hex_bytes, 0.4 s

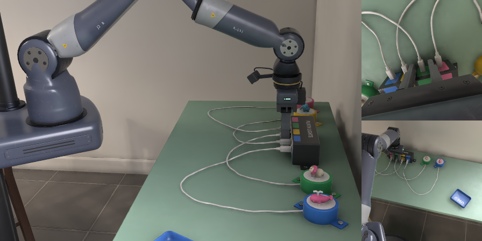R 240 452 1025, 0 100 0, 19 0 98, 32. Base. Camera 492, -2 37 93, 100 6 0

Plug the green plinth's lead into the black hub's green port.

8277FF74D800800800B62800800800
